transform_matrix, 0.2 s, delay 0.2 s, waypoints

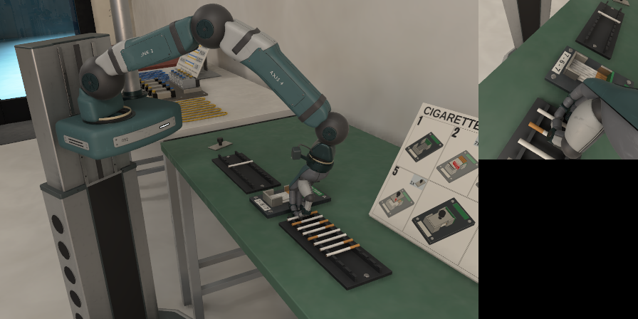R 562 155 15, 24 -45 -86, -81 40 -43, 0, tips 18 38 107, 19 54 109, 6 43 74. Base. Camera 1107 -672 590, -61 69 -38, 76 64 -6
matrix: -0.541 -0.806 0.242 0.562 -0.800 0.403 -0.445 0.155 0.261 -0.434 -0.862 0.015; gripper: 0.000; thumb: 0.018 0.038 0.107; index: 0.019 0.054 0.109; middle: 0.006 0.043 0.074
base: 0.000 0.000 0.000

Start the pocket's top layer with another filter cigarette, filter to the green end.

matrix: -0.541 -0.806 0.242 0.563 -0.800 0.403 -0.446 0.153 0.262 -0.434 -0.862 0.023; thumb: 0.018 0.037 0.106; index: 0.019 0.051 0.107; middle: 0.007 0.043 0.070
base: 0.001 0.000 0.000
